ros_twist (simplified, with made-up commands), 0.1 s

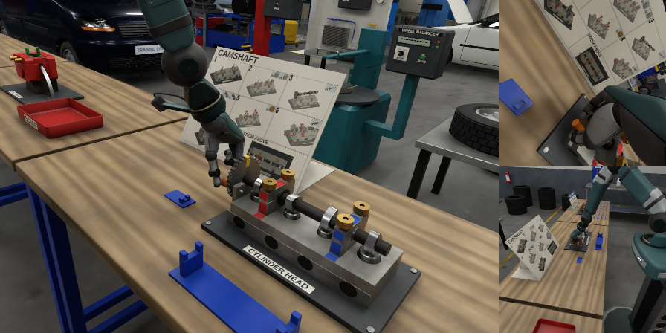R 462 -309 935, -26 -24 -94, 96 -14 -23, 16, tips 16 25 124, 16 68 125, 6 45 67. Base. Camera -38 -678 1279, 76 48 -45, 56 -82 7

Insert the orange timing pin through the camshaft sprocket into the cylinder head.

twist: {linear: {x: 0.007, y: 0.040, z: 0.009}, angular: {x: 0.00, y: -0.01, z: 0.09}}
gripper: {position: 0.015}
thumb: {thumb_x: 0.000, thumb_y: 0.000, thumb_z: 0.000}
index: {index_x: 0.000, index_y: 0.000, index_z: 0.000}
middle: {middle_x: 0.000, middle_y: -0.011, middle_z: -0.008}
cmd_vel: {linear: {x: 0.000, y: 0.000}, angular: {z: 0.00}}
